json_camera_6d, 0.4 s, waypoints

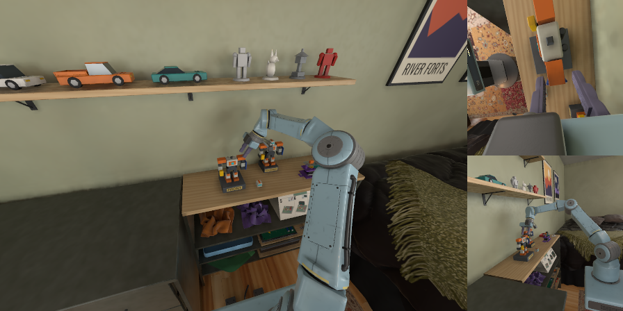R 52 -4 742, -49 79 38, -26 -54 80, 39. Base. Camera 587, 0 -84 -55
{"arm": {"position": [0.052, -0.004, 0.742], "rotation": [-0.832, -0.292, -0.472, -0.261, -0.544, 0.798], "gripper": 0.039}, "base": [0.000, 0.000, 0.000]}

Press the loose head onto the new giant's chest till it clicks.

{"arm": {"position": [0.093, -0.003, 0.739], "rotation": [-0.801, -0.124, -0.586, -0.395, -0.626, 0.673], "gripper": 0.039}, "base": [0.000, 0.000, 0.000]}
